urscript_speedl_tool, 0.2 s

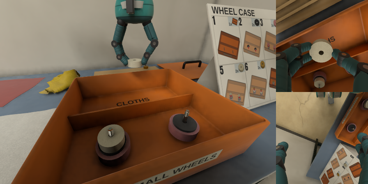R 190 -142 -18, 0 100 0, -71 0 71, 126, tips 0 -75 146, 12 74 147, -12 74 147. L -8 65 301, 0 100 1, 98 0 -19, 35, tips 0 26 145, 12 -26 146, -12 -25 146. Base. Head 45 30. Camera 200, 0 50 87, 100 0 0

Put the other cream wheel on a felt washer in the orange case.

speedl(in_tool([0.000, 0.000, 0.000, 0.00, 0.00, 0.00]), a=5) # right
rq_move(0) # right
set_thumb([0.000, 0.000, 0.000]) # right
set_index([0.000, 0.000, 0.000]) # right
set_middle([0.000, 0.000, 0.000]) # right
speedl(in_tool([0.000, 0.000, 0.000, 0.00, 0.00, 0.00]), a=5) # left
rq_move(215) # left
set_thumb([0.000, 0.000, 0.000]) # left
set_index([0.000, 0.000, 0.000]) # left
set_middle([0.000, 0.000, 0.000]) # left
set_base([0.206, -0.084, 0.00])
set_head([0.00, 0.00])
